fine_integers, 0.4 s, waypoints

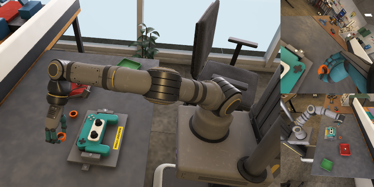R 569 156 970, 1 0 -100, 19 98 0, 25, tips 13 21 104, 20 59 105, 5 59 105. Base. Camera 263 524 1560, 8 -71 -70, -99 -13 1
56931,15591,97020,3055,31174,36,2516,1306,2089,10432,1977,5866,10521,505,5864,10487,0,0,0

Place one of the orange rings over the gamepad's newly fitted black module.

47801,11372,97220,40,31402,-5,1039,1472,3990,9869,1826,4820,10233,502,4844,10124,34,-9,5
